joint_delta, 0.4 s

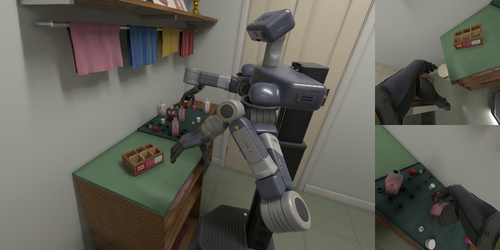R joints 0 96 103 98 -56 -83 -103, 445 -463 179, 3 1 -100, 100 -2 3, 37, tips 16 21 125, 24 73 125, 6 73 125, -10 40 66, -22 39 60. L joints 101 63 -54 144 79 -101 28, 293 294 264, 0 0 -100, -100 0 0, 96, tips 15 12 123, 21 -106 124, 4 -106 125, -13 -107 122, -28 -104 102. Torso joints 579. Base. Camera 217 838 678, 15 -88 -45, -98 -19 4

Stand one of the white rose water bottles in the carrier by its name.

R650487486401485517553501t500500500i500500500m500501500r500500500l500500500 L500500500500500500501500
